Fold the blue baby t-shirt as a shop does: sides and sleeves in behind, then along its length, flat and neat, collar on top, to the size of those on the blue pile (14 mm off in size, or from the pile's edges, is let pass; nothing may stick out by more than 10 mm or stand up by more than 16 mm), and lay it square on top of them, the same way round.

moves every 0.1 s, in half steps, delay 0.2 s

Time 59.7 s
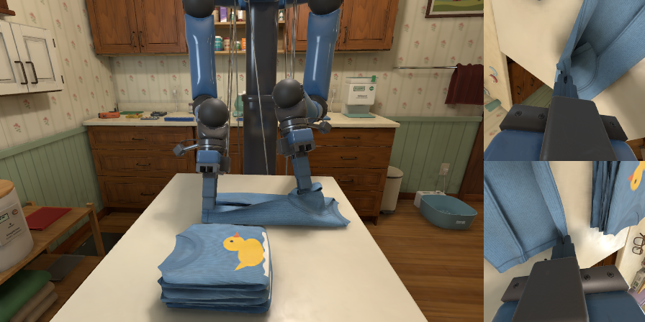C519 R481575382496589454492454412003e467530487 L538565387515588456487546588005e565531482

R501504507486500501500 L501516520486488498500
R499504506486500501500 L501518520487488500500
R501502504487498500500 L501518520487488500500
R499504506488498502500 L502518519489488499500
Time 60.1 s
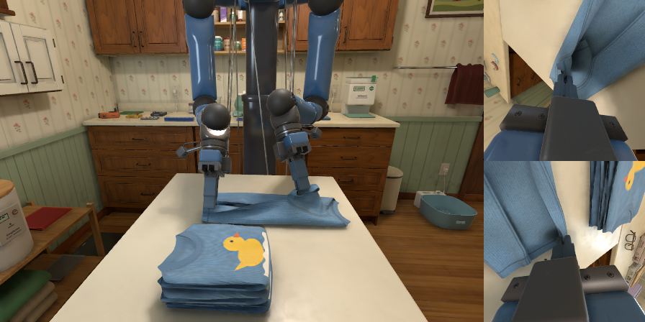C519 R481576384495583445493444417003e466531494 L539568392521583448479556580005e569532489

R501504504488500502500 L500516516489490499500
R501506504490500500500 L501518514489492499500
R501506504490500500500 L501518514489492499500
R501506504490500500500 L500516513490494498500
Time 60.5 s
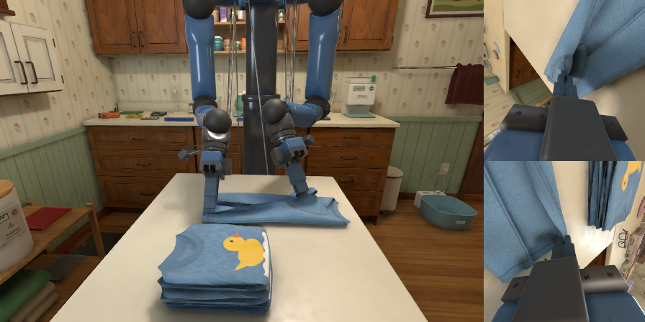C519 R481577385495578437494437423003e465532499 L539572396526578442472563572005e572532493

R499506506490500500500 L502516512493494498500
R500504503493500501500 L500516510493494498500
R500506503493500501500 L500514510493496498500
R498506501 L501512507494498499500
